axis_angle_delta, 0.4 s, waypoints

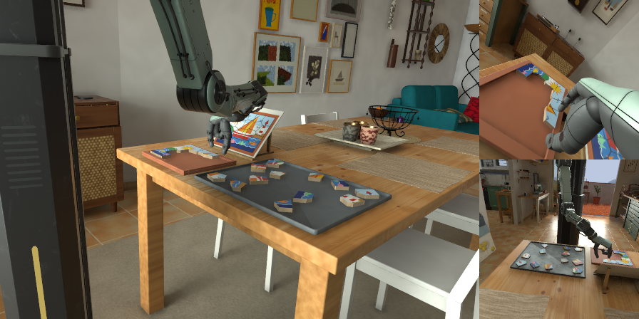R 376 512 60, -5 15 -99, -35 92 15, 35, tips 19 19 148, 19 93 150, 8 52 89, -13 48 79. Base. Camera -23 -691 371, 36 89 -27, 93 -36 5

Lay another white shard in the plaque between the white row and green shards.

position: 7.1 -11.7 1.1; rotation: -0.33 -0.16 0.93 12.6; gripper: 3.5; thumb: 0.0 0.0 0.0; index: 0.0 0.1 0.0; middle: 0.0 0.0 0.0; ring: 0.0 0.0 0.1
